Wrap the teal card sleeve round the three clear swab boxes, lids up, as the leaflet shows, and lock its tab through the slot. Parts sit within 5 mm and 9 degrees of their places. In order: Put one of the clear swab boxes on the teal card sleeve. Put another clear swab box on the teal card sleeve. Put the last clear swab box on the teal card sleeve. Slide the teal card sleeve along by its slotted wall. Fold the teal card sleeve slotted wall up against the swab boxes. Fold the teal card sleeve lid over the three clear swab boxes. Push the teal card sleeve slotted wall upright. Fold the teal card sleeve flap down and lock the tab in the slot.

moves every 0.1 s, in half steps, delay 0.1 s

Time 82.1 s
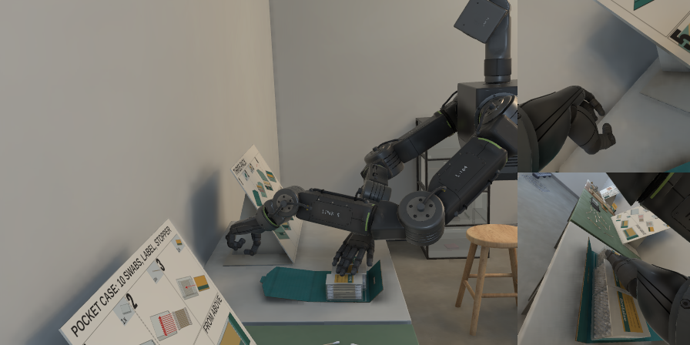C512 R552631565492599488447486416025t547587562i522622580m499629586r485622582l466603571e587583662 L479618576473596510590528467007t514475591i515447592m505464562r492467555l482467550e579590534

Rm501487512 L528516466484510477500
Rm501487512 L536522455479512468500
Rm502487512 L542526450477514462500
L542526450477514462500
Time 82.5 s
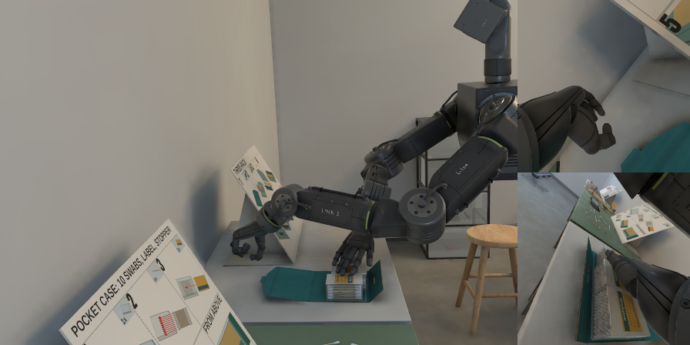C512 R552631565492599488447486417025t547587562i522622580m499629586r485622582l466603571e587583662 L484622570489599501591511459008t514475591i515447592m505464562r492467555l482467550e578587530

Rm503487512 L536522455478512466500
Rm503487512 L529518465482510473500
Rm504487512 L518510478489506483500
Rm504487512
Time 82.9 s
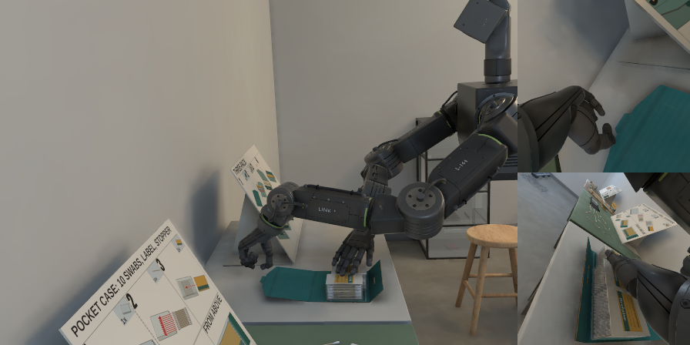C512 R552631565492599488446486417025t547587562i522622580m500629586r485622582l466603571e587583662 L490625563505600491588491454008t514475591i515447592m505464562r492467555l482467550e577584529

Rm505487512 L505500497
Rm505487512
Rm506487512 L503498501
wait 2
Rm506487512 L507518510494502492500
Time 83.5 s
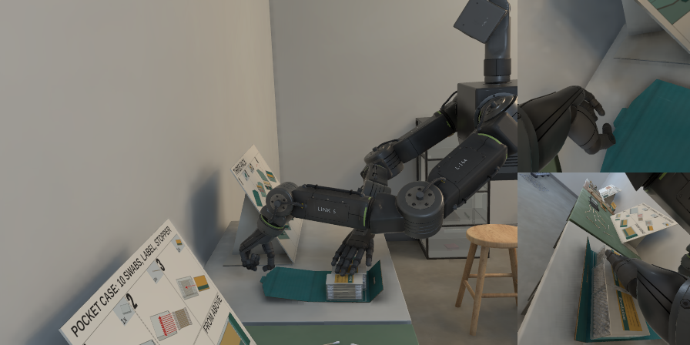C512 R552631565492599488446486417025t547587562i522622580m502629586r485622582l466603571e587583662 L490625562506599491588490453008t514475591i515447592m505464562r492467555l482467550e577583529

L509536518489504483500
L505546520485502474500
L502542517484500472500
Rm506486512 L502532508487500479500
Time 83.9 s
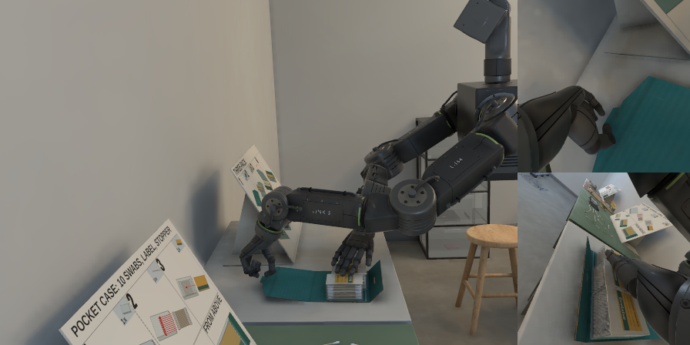C512 R552631565492599488446486417025t547587562i522622580m503629585r485622582l466603571e587584662 L491632565518597484585476454008t514475591i515447592m505464562r492467555l482467550e573582536

L504522504492500488500
L509512500
Rm506486513 L513504498500500500500
L513502498503500505500
